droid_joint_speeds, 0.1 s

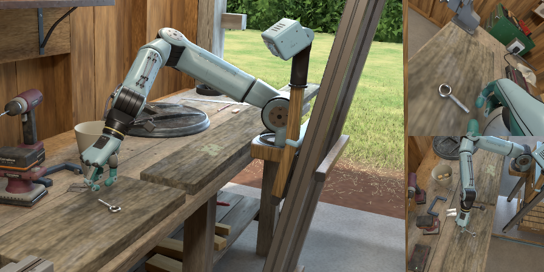R joints -12 62 75 104 -92 41 44, 528 524 70, 1 0 -100, 19 98 0, 12, tips 18 28 107, 19 66 108, 7 44 69, -10 40 61, -22 41 56. Torso joints 597. Camera -190 1524 595, 38 -88 -29, -91 -41 5

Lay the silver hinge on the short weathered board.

[0.43, 0.42, 0.34, -0.20, 0.67, 0.21, -1.65, 0.73, -0.002, -0.045, -0.002, 0.000, 0.028, 0.001, 0.000, 0.000, 0.000, 0.001, -0.002, 0.011, -0.008, 0.010, -0.006, 0.002]
